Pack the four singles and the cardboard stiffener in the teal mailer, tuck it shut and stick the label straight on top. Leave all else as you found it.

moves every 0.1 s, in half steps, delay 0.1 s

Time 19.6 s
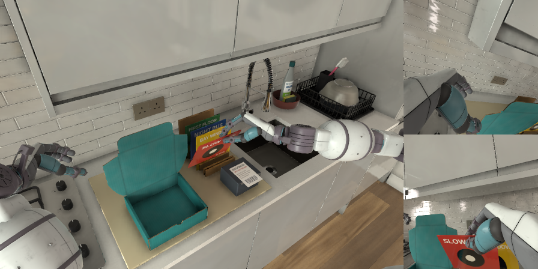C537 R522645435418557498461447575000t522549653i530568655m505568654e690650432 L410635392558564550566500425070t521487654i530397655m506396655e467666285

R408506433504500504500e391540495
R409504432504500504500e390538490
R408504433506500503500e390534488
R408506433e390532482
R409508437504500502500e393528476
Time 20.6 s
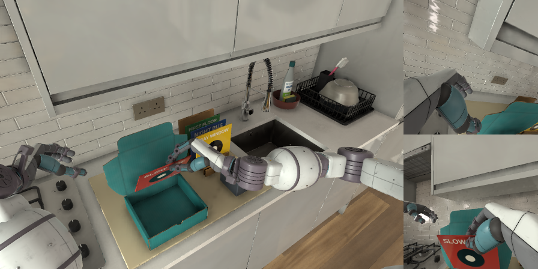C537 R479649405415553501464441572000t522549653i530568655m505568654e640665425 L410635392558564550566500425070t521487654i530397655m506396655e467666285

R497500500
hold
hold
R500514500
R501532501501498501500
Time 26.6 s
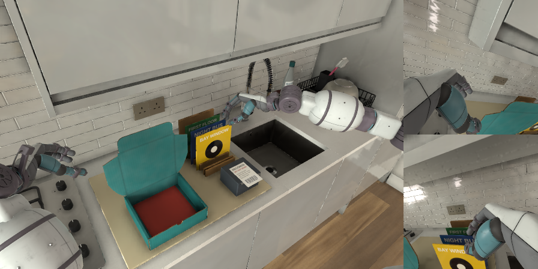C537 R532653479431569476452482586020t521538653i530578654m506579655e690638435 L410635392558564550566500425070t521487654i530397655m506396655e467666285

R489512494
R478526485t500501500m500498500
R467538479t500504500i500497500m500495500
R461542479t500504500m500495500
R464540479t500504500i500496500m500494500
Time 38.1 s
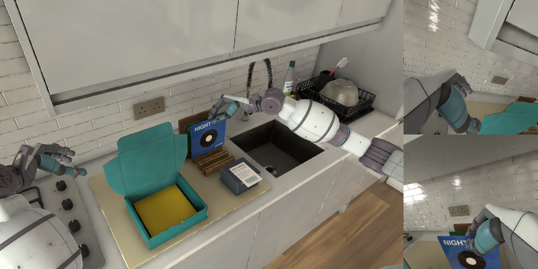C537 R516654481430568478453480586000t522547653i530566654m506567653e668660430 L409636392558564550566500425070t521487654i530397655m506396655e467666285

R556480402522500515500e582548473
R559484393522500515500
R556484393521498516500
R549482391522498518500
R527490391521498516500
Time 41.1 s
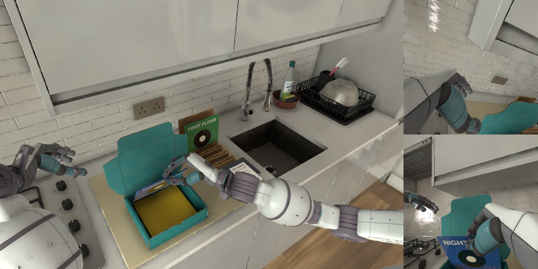C537 R476664406414551501465440572000t521546653i530566654m506567654e635704391 L410635392558564550566500425070t521487654i530397655m506396655e467666285

Rm500501500
Rt500499500i500501500m500501500
R500502500t500497500i500503500m500503500
Rt500493500i500509500m500507500
Rt500490500i500512500m500511501
Rt500489500i500513500m500512501
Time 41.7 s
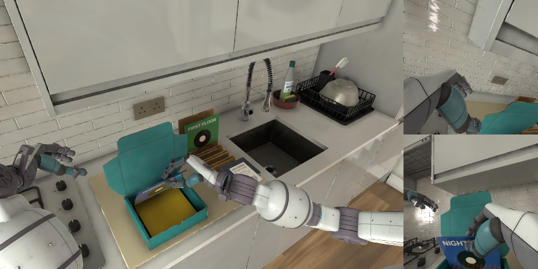C537 R475667406414551501465440572009t521542653i530571654m506571654e636705389 L410635392558564550566500425070t521487654i530397655m506396655e467666285

R501504499497500494500t500489500i500512500m500512500
R502510496498502489500t500489500i500511500m500512500
R504516493495502480500t500489500i500510500m500511500
R506524489493504471500e487470534
R508528488491504464500
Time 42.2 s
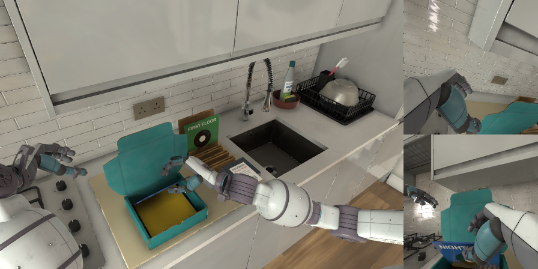C537 R476669406418557501461444573045t521525653i530590655m506591654e635704391 L410635392558564550566500425070t521487654i530397655m506396655e467666285

R508536485493504460500
R506538483493504460500
R505540482491506461500
R505538482493504466500
R503532483494504470500
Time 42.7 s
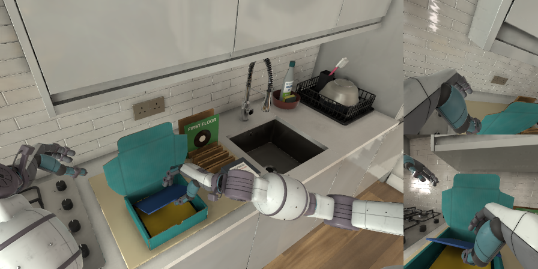C537 R479679402439580499450463578053t521521653i530594655m506594655e629696397 L410635392558564550566500425070t521487654i530397655m506396655e467666285

R509526483497502479500e481484506
R512516481496502487500
R516504477
R518490472500500497500
R520480468
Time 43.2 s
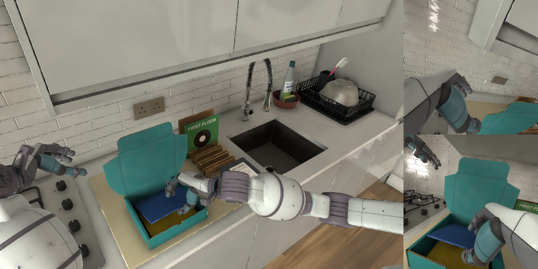C537 R482685397453588497446474580053t521521653i530594655m506594655e625694397 L410635392558564550566500425070t521487654i530397655m506396655e467666285

R521474467t500502500m500499500
R530466483497500503500t500505500i500496500m500496500
R542458507494500505500t500509500i500493500m500492500e528496518
R554448537491500508500t500511500i500490500m500490500e544492530
R564440558490500510500t500511500i500489500m500489500e557490535
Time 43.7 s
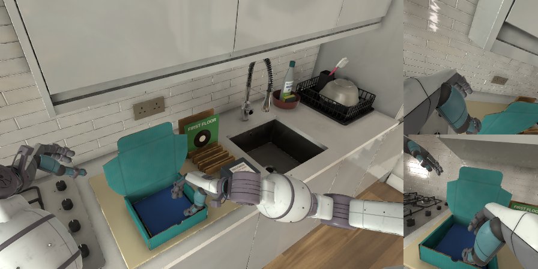C537 R489677392451587496447474581044t521525653i530590655m506590655e627695398 L409636392558564550566500425070t521487654i530397655m506396655e467666285

R565440573488500511500t500509500i500495500m500495500e562492535
R562446582488500511500t500502500i500495500m500495500e564490533
R555458591490500510500t500502500e563488532
R547464598491500508500t500501499i500497499m500498499e561486531
R543474605491500508500t500499500i500499500m500499500e557484529
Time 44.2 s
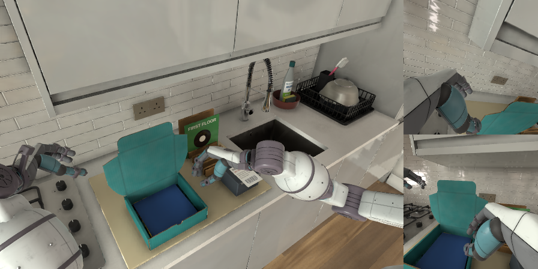C537 R504664409444582488449477583023t521536653i530579655m506579655e642692406 L410635392558564550566500425070t521487654i530397655m506396655e467666285

R538480609493500507500t500499500
R537484610494500508500t500506499i500496499m500498499
R536484609494500508500t501514496i500492497m500496498
R536486609493500507500t500499500i500501500m500501500
R534484610494502505500t500496501i500504501m500502501
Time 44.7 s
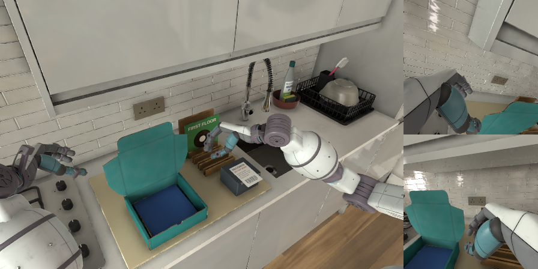C537 R513658436439577483450479584013t522542652i530574653m506576653e655688413 L410635392558564550566500425070t521487654i530397655m506396655e467666285

R533484609496502507500t500499501i500501501m500500501e533472524
R536484609496502507500t501508498i500495499m500497499e530472524
R536484609494500508500t500498501i500502501m500501500e525472521
R536484609493500507500i500504501
R529484610494500505500
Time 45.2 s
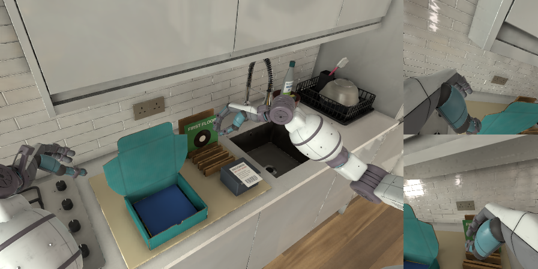C537 R521654463435573479451481585010t522544651i530574654m506576654e662681418 L410636392558564550566500425070t521487654i530397655m506396655e467666285

R521490611494502505500
R499496608497502506500
R475504600
R463506578
R465508554
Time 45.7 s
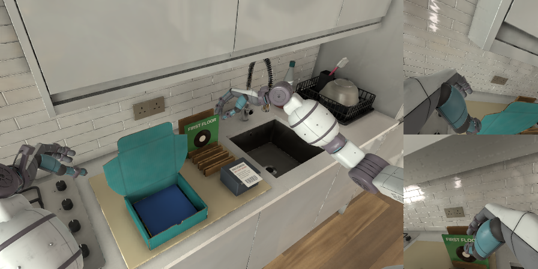C537 R524652490432569475452483586020t521538653i530578655m506578654e658673424 L410635392558564550566500425070t521487654i530397655m506396655e467666285

R478506529
hold
hold
hold
hold
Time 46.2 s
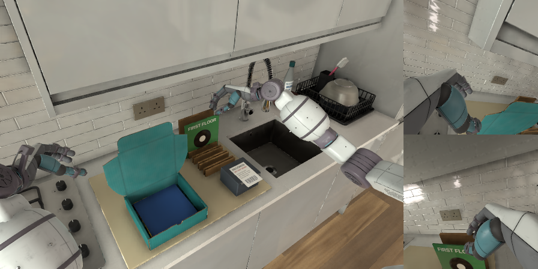C537 R519653498432569476452483586020t521538653i530578655m506578654e652669425 L410635392558564550566500425070t521487654i530397655m506396655e467666285

hold
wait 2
R500500500
hold
hold
R486514494
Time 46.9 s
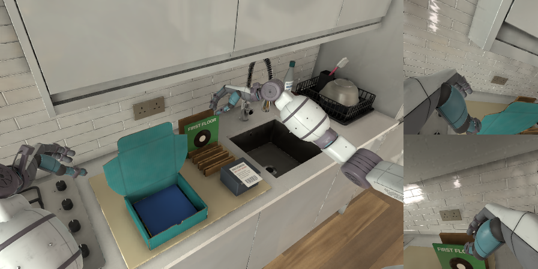C537 R519653498432569476452482586020t521538653i530578655m506578654e652669425 L410635392558564550566500425070t521487654i530397655m506396655e467666285

R474528486t500502500i500498500m500499500
R463542480t500505500i500495500m500496500
R460542480t500505500
R462540483t500505500i500495500m500496500
R469532485t500504500i500495500m500496500
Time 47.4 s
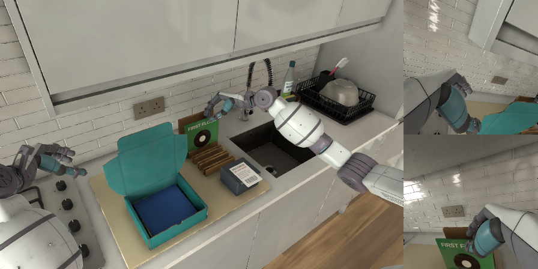C537 R511661494432569476452482586012t522542653i530574655m506575654e648672423 L410636392558564550566500425070t521487654i530397655m506396655e467666285

R483520491t500504500i500495500m500496500
Rt500504500i500494500m500497501
Rt500504500i500494500m500496501
Rt500499500i500499499m500496500
Rt500503499i499495498m500499499
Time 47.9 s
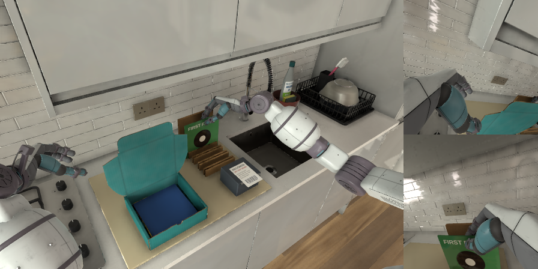C537 R509664493431569477453482586001t522547654i530569656m506568655e646674421 L410635392558564550566500425070t521487654i530397655m506396655e467666285

Rt500512496i499491496m500499498
Rt501520493i499486495m500497498
R499490501t502522492i499485494m500496498
R499470501
R503448492
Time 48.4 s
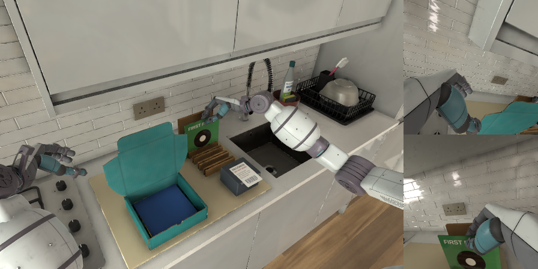C537 R509663492432569476453482586000t522548653i529568655m506567654e646674421 L410635392558564550566500425070t521487654i530397655m506396655e467666285

R514432476503500503500e519486512
R529438452508500506500
R547458424515500510500
R557482403518500513500
R560488397518500513500
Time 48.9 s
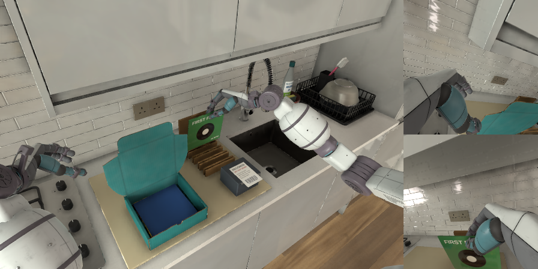C537 R515650482428567482454474585000t521548653i528567654m506567654e653675422 L410636392558564550566500425070t521487654i530397655m506396655e467666285

R560486397518498513500
R559486396518498513500
R556490396518498513500
R551488393518498513500e560552450
R527492393517498512500e533548450
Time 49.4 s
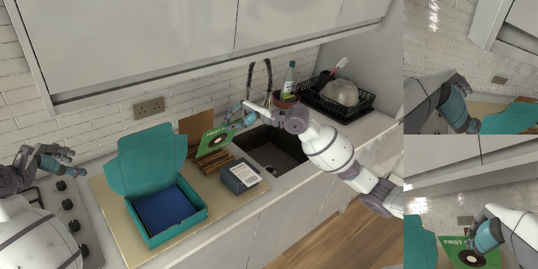C537 R529647457421561493459455579000t521548653i528567654m506567654e671692410 L410635392558564550566500425070t521487654i530397655m506396655e467666285

R490494395514500509500e492548450
R448500403510498507500e449546454
R420504416507498504500e419540460
R406508426504498504500e407532461
R405506433504500504500e404526461
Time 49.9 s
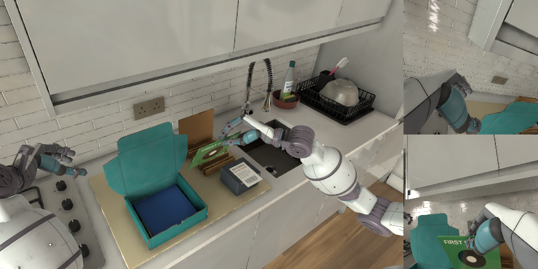C537 R521646433417556498462445574000t521548653i528567654m506567654e667703398 L410636392558564550566500425070t521487654i530397655m506396655e467666285

R406506431e417510476
R408506430504500502500e439488505
R408502430506500503500e451468529
R408506433506500503500e445472521
R408508436504500504500e430490489
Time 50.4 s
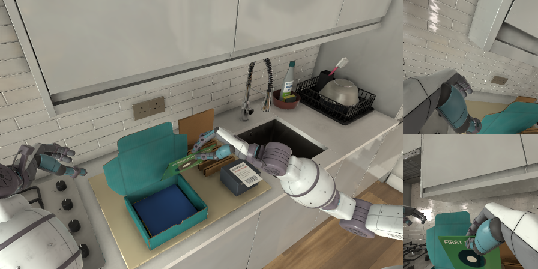C537 R498647416416554501463441572000t521548653i528567654m506567654e648703396 L410635392558564550566500425070t521487654i530397655m506396655e467666285

R409510437e419506463
R421514448503498503500e429510459
R440518465e450510467
R465514486e472504479
R486508497
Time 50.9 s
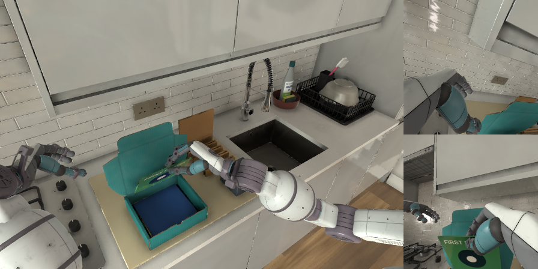C537 R478650403415552501464439571000t521548653i528567654m506567654e631703390 L409636392558564550566500425070t521487654i530397655m506396655e467666285

hold
hold
hold
hold
hold
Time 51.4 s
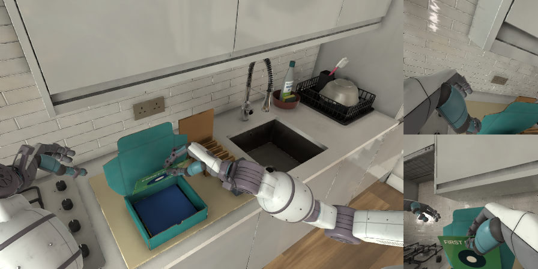C537 R477651403414552501464439571000t521548653i528567654m506567654e630703389 L410635392558564550566500425070t521487654i530397655m506396655e467666285

hold
R503500500
hold
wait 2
R497518503
R496538504501500501500
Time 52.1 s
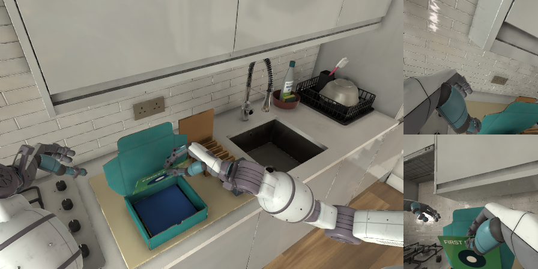C537 R477651403414552501464439571000t521548653i528567654m506567654e630703389 L410635392558564550566500425070t521487654i530397655m506396655e467666285

R493556507
R491558508t502516494i501489496m500496498e516522479
R491552511500500503500t501505499i500496499m500499500e513516485
R493542510t500499500i499500500m500501500
R496522507i499501500
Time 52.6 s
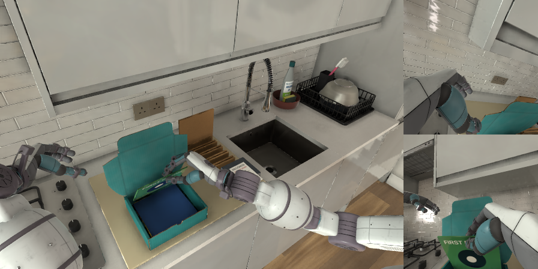C537 R476662405414551501465438570000t521548653i529567655m505568654e633708385 L410636392558564550566500425070t521487654i530397655m506396655e467666285

Rm500501500
R500500500t500500499i500501500m500501500
Rt500498500i500503500m500503500
Rt500493500i500508499m500507500
R500502500500500497500t500490500i501511499m500510500
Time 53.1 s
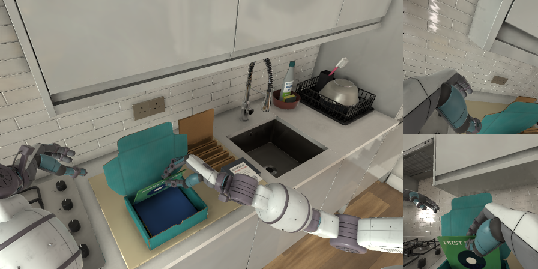C537 R475665406414550501465438570004t521545653i528570655m505570654e634709383 L410635392558564550566500425070t521487654i530397655m506396655e467666285

R501506499499500490500t501489500i501511500m500511500
R504514496496502481500t501489500i501511500m500512500
R507522493494504473500t500489500i501510500m500511500
R509532489490506466500t500489500i500511500m500511500
R508534485489506461500t500492500
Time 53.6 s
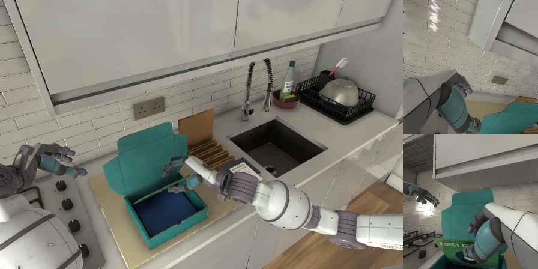C537 R476669405420560501459444572036t522530653i530586654m505587654e633706387 L410635392558564550566500425070t521487654i530397655m506396655e467666285

R506540483490506460500
R505540485490506460500i500502500e464470520
R505542482491506461500e464472514
R506534483494504467500
R508528482494502476500
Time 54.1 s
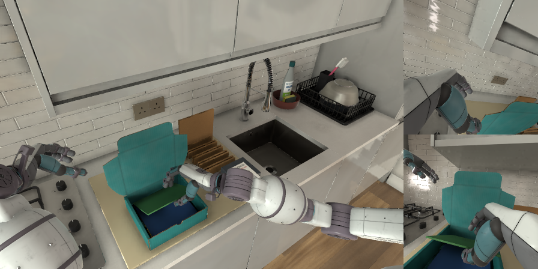C537 R479679401443582499449466579052t521522653i529594654m505594654e625700391 L410635392558564550566500425070t521487654i530397655m506396655e467666285

R511520479495502486500
R515510475
R519494471500500497500
R522480468t500503500i500498500m500498500
R527472467t500507500i500494500m500494500e504500502
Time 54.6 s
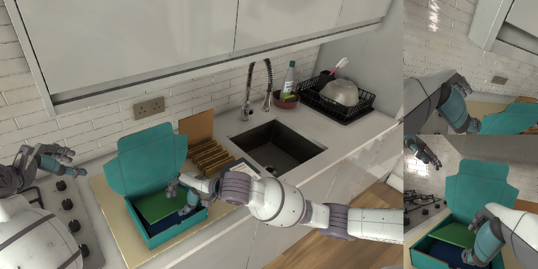C537 R483684395453588497446474580052t521522653i529594654m505594654e623700390 L410636392558564550566500425070t521487654i530397655m506396655e467666285

R533466480499500501500t500510500i500491500m500491500e512500508
R545456513494500505500t500510500i500490500m500490500e528498518
R556446546490500510500t500503500i500498500m501500500e543496528
R565440567488500511500t500498500i501500500m500501500e564472566
R566440580488500511500t499500500i500498500m500498500e579450588
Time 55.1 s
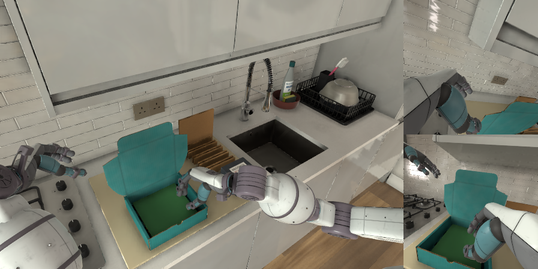C537 R492674395450586494447475581031t522532653i529584654m506584654e628700392 L410635392558564550566500425070t521487654i530397655m506396655e467666285

R560444591488500511500t500502500i500498500m500499500e578452578
R550456601488500511500t501511498i500494499m500497500e566470551
R537470607491500508500t500502500i500499500e554480535
R530476614493500507500t500503500i500498500m500499500e546478531
R527480617494500505500t500508498i500494499m500497499
